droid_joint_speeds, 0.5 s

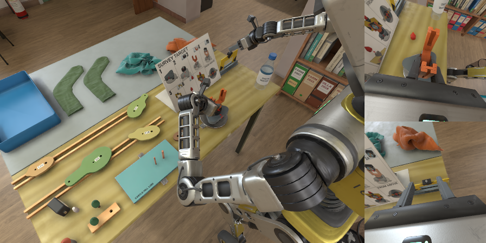R joints 99 51 -120 85 -118 32 50, 636 -308 154, 70 6 -71, 9 -100 0, 55. L joints 29 24 -34 100 -107 74 -45, 441 13 108, 7 -77 -63, -100 -9 0, 24. Torso joints 377. Base. Camera 70 479 774, 46 -36 -81, -61 -79 0

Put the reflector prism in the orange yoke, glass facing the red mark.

[0.00, 0.00, 0.00, 0.00, 0.00, 0.00, 0.00, 0.50, 0.03, 0.03, 0.02, 0.05, 0.03, 0.04, 0.05, 0.66, 0.000, 0.000, 0.000, 0.000]
